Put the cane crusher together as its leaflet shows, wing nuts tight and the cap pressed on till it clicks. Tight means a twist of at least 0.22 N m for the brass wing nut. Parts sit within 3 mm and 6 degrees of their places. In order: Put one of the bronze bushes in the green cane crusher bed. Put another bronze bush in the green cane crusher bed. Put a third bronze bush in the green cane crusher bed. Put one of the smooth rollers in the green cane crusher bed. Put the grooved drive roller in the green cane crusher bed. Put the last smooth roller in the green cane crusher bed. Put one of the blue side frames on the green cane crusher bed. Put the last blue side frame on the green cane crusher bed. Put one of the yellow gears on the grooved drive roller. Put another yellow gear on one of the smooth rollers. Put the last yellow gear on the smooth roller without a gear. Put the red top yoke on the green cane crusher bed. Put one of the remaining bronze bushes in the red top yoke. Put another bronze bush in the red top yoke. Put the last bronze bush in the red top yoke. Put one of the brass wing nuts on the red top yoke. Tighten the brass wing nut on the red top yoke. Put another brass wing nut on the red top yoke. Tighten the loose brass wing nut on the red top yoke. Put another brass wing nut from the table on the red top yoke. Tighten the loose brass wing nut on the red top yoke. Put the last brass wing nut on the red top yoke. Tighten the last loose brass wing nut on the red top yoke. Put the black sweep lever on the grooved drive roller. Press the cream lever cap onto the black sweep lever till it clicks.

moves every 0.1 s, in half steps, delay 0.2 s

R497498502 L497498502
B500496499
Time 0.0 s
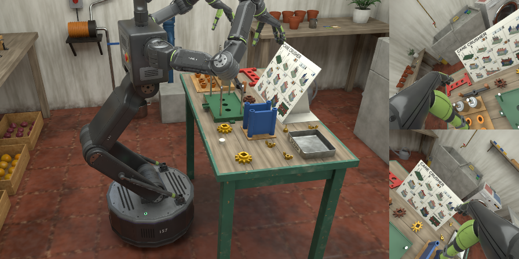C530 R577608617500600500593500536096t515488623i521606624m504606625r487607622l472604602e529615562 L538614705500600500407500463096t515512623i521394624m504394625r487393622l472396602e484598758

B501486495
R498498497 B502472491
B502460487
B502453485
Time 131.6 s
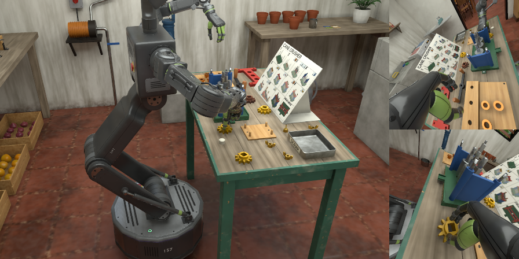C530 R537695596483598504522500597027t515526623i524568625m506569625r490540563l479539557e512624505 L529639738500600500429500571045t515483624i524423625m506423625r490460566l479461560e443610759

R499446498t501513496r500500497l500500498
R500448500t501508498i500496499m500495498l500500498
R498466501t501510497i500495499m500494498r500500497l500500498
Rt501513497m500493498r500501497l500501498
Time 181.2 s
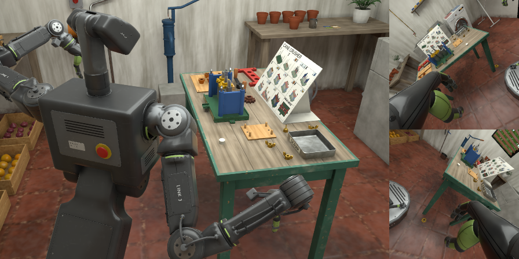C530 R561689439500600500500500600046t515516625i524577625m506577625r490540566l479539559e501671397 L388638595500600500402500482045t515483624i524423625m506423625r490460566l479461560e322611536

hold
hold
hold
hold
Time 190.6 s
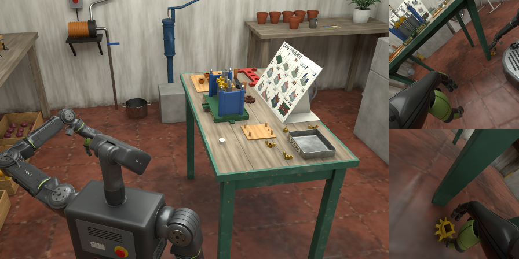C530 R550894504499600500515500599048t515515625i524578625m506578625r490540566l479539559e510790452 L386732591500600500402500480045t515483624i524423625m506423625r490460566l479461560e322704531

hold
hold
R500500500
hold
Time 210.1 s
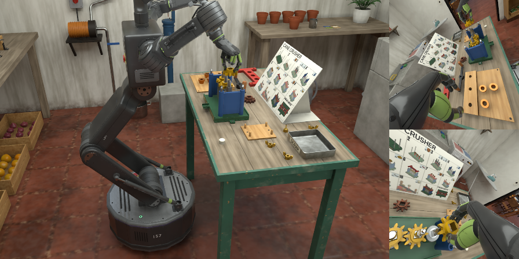C530 R542646636500600500593500463030t514524624i524569625m506569625r490543556l478542551e520577572 L525639757500600500435500576045t515483624i524423625m506423625r490460566l479461560e441611783

R496510498
R498500497501500502500
R499498498
hold
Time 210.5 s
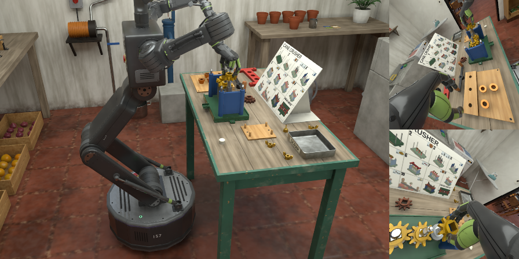C530 R541650637500600500593500463030t514524624i524569625m506569625r490543556l478542551e523582572 L525639757500600500435500576045t515483624i524423625m506423625r490460566l479461560e440611783

hold
R499494496 L498504497
R498494497e493508498 L498512497e500516500
Re490516497 L499522498e502526499
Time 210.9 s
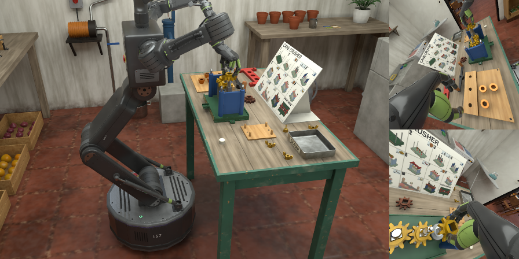C530 R542650637499600500593501463030t514524624i524569625m506569625r490543556l478542551e523582572 L525639757500600500435500576045t515483624i524423625m506423625r490460566l479461560e440611783

Re489520496 L499526498e503532500
R499494498e489518496 L498526497e502532499
R500498497e490518497 L498528497e500530500
Re493514498 L499520498e500524500
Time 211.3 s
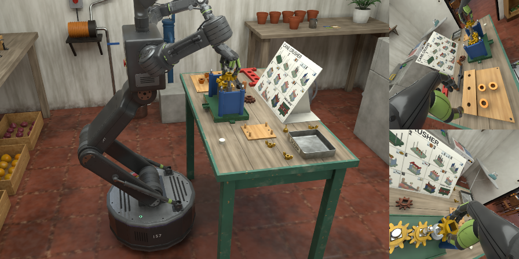C530 R541650637499600500593501463030t514524624i524569625m506569625r490543556l478542551e521586571 L525646757500600500435500576045t515483624i524423625m506423625r490460566l479461560e441617783

R499498498 L499510498e500514500
hold
hold
R498496497
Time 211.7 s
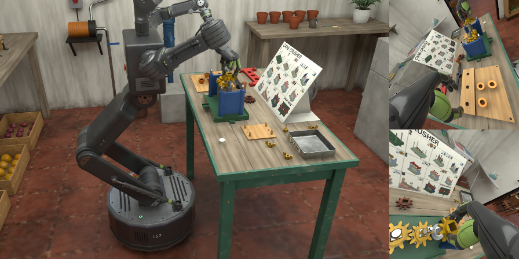C530 R541650637499600500593501463030t514524624i524569625m506569625r490543556l478542551e520588570 L525649757500600500435500576045t515483624i524423625m506423625r490460566l479461560e441621783

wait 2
R500500497500502497500
R502504496502504496500
R499516496
R498526497
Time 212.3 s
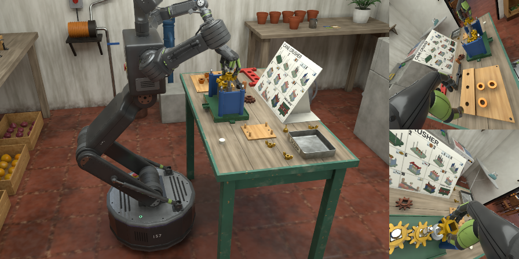C530 R542650637501600501592500462030t514524624i524569625m506569625r490543556l478542551e520588571 L525649757500600500435500576045t515483624i524423625m506423625r490460566l479461560e441621783

R499530498
R499532498
R499530498e514518505
R498526497e514520505
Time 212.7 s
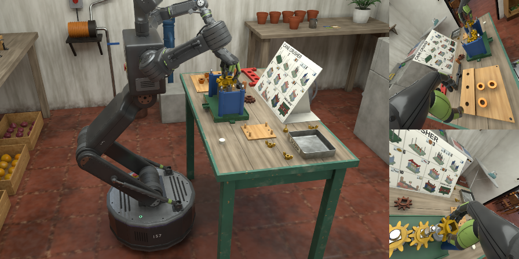C530 R542656637501600501592500461030t514524624i524569625m506569625r490543556l478542551e522590572 L525649757500600500435500576045t515483624i524423625m506423625r490460566l479461560e441621783

R498514497
hold
L498498497
hold
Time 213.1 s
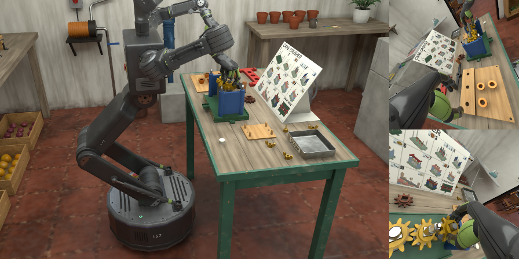C530 R542661636501600501592500461030t514524624i524569625m506569625r490543556l478542551e524593572 L525649757500600500435500576045t515483624i524423625m506423625r490460566l479461560e440621783

Rt505534487
hold
R498496497
hold
R498496497
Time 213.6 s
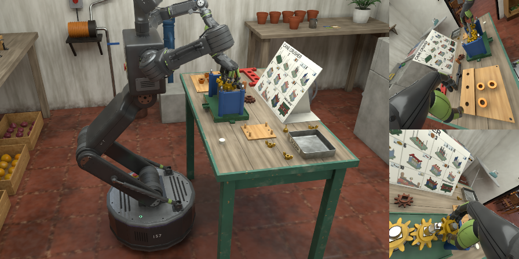C530 R542661636501600501592500461030t514524624i524569625m506569625r490543556l478542551e524593572 L525649757500600500435500576045t515483624i524423625m506423625r490460566l479461560e440621783

hold
hold
R498506497
R498518497e510516503
R497524500e514522505
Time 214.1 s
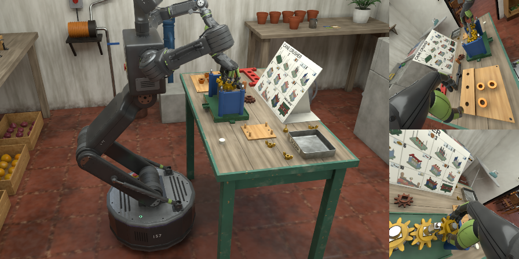C530 R542662636501600501592500461030t514524624i524569625m506569625r490543556l478542551e524593572 L525649757500600500435500576045t515483624i524423625m506423625r490460566l479461560e440621783

R499522498t503526491i498485496m500487495e511520504
R498512497t501509498i499495499m500495499e507512502
Rt500499500i500501500m500501500
Rt500497500i500503500m500503500
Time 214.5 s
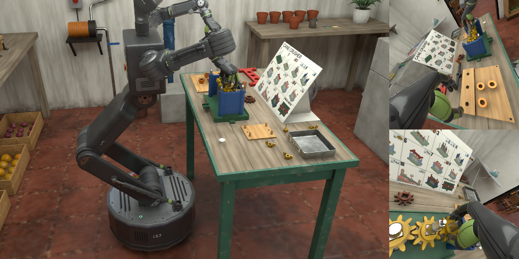C530 R542666636501600501592500461030t514524624i524569625m506569625r490543556l478542551e526597573 L525649757500600500435500576045t515483624i524423625m506423625r490460566l479461560e441621783

Rt500496500i500505500m500505500
Rt500491500i500510500m500509500r500500503l500499504
Rt501491500i500508500r500499504l500499503
Ri500503500m500503500r500498507l501498506
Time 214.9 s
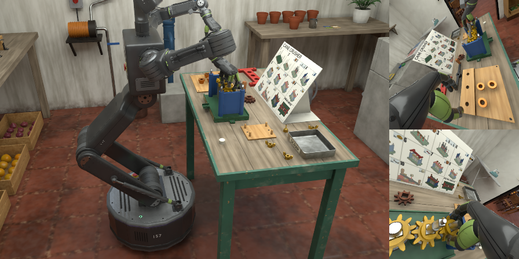C530 R542666636501600501592500461040t514519624i524575625m506575626r490542557l478541551e526597573 L525649757500600500435500576045t515483624i524423625m506423625r490460566l479461560e440621783

Rt501498500m500499500r500499504l500500503
R499498498t500502500r500501504l500500503
Rt500503500r500500502l500500502
Rr500500502
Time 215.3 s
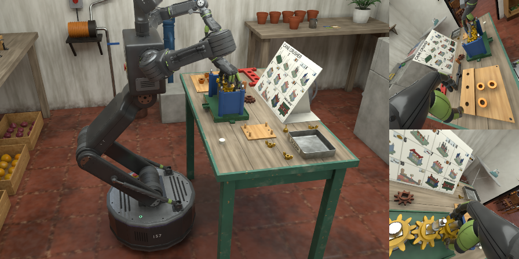C530 R542666636501600501592500461049t515514624i524578625m506578626r490542563l478540557e526597573 L525649757500600500435500576045t515483624i524423625m506423625r490460566l479461560e440621783

hold
Rr500499501l500500501
R499496498r500499501 L499494498
R499478498 L499476498
R499456496500498500500r500500501 L500456497500498500500t500506500i500494500m500494500
R500438493500490500500l501499501 L505438496500490500500t500510500i500491500m500491500
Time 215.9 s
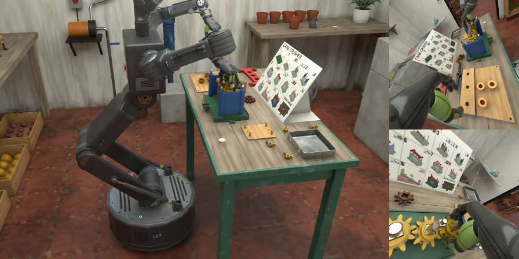C530 R542664637501600501592500461047t515516624i524578625m506578626r490540565l478540559e526596573 L525647757500600500435500576045t515483624i524423625m506423625r490460566l479461560e441620783

R500430487500480500500t500501500m500499500 L514436495500482500500
R504438472500472500500t500506499i499497500m500497499r500500499l501500499 L536468495502472499500m500495500
R508452454500466500500t500501500i499500500m500499500r500499500l501500500 L561510494503466500500
R513464440501464502500i500499500r500499500l500500501 L576538495501464502500i500499500
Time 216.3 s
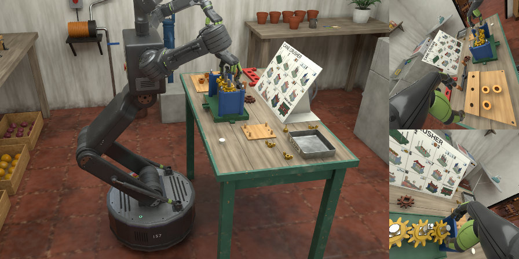C530 R542651634501600501596499474045t515517624i524577625m506577625r490540566l479539559e519591564 L529637757500600499425500566063t515492624i524415625m506414625r490460566l479461560e445616782

R516472431501464502500r500500501l500500501e434528402 L582548493500466500500e544492489
R513474428500464500500 L584552495500464497500
R510472430500464500500 L582550496500464497500
R512472429500464500500 L582554496502464499500
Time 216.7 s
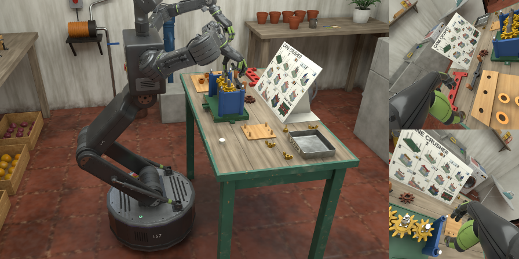C530 R546644620501600501600499500044t515517624i524577625m506576625r490540566l479539560e506598543 L547646756499600499410500544064t515493624i524414625m506414625r490460566l479461560e455615780

R514474429500464500500 L584554495502464499500
R516474431498462501500 L585552496502464499500e567496470
R514472432498462501500 L583552497502466499500
R511472432500464500500 L582550496503466498500
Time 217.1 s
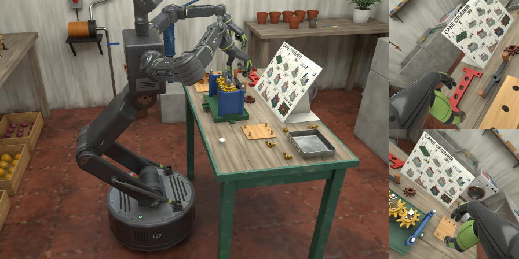C530 R549639605501600501596499528044t515517624i524577625m506576625r490540566l479539560e494610530 L565658755499600499402499519064t515493624i524414625m506414625r490460566l479461560e469615775

R511472432500464500500 L582554496503464498500
R513472430500464500500 L578556497500464497500
R513472430500462500500 L566562498500464497500
R513470430500462500500 L540572500502470499500e548520461
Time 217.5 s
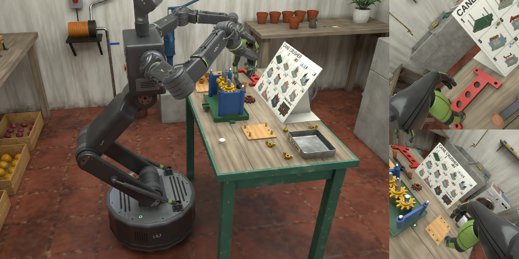C530 R552633589500600501585499552044t515517624i524577625m506576625r490540566l479539560e487618525 L583669755499600499400499493064t515493624i524414625m506414625r490460566l479461560e484617765

R514470432500464500500 L517578500502478499500
R512472433500464500500 L502566503
R510474437498464501500 L498548504
R509486446497464500500 L497524502
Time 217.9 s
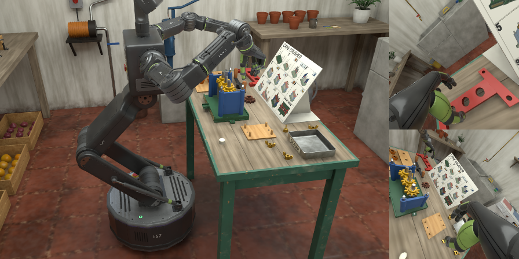C530 R556627574500600502568499573044t515517624i524577625m506576625r490540566l479539560e486619524 L589685754499600500403499476064t515493624i524414625m506413625r490460566l479461560e491623760

R509504456499464498500 L497508500
R504532472500470500500
R499554488500478500500
R498556497
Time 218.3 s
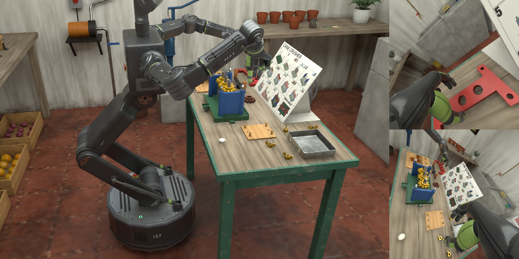C530 R558629564500600501547499588044t515517624i524577625m506576625r490540566l479539560e488618525 L589689754500600500403500476064t515493624i524414625m506413625r490460566l479461560e492624760

R498544501
R497524502
hold
R497498502
